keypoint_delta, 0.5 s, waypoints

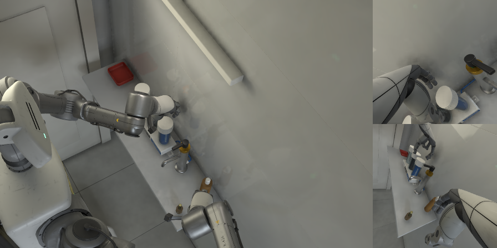R 146 1418 489, -1 100 0, 30 0 95, 60, tips 12 13 134, 26 88 135, 7 89 135, -11 43 71. L 30 1395 832, -7 99 14, -84 1 -54, 67, tips 12 -9 134, 25 -93 135, 7 -93 136, -11 -43 71. Base. Camera 1600, 7 86 50, 100 -8 0

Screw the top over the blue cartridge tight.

R500500500499500496501500504t500500500m500500500r500500500 L499536515523501452512503481t500500500i501500500m500500500r500500500 B500500500
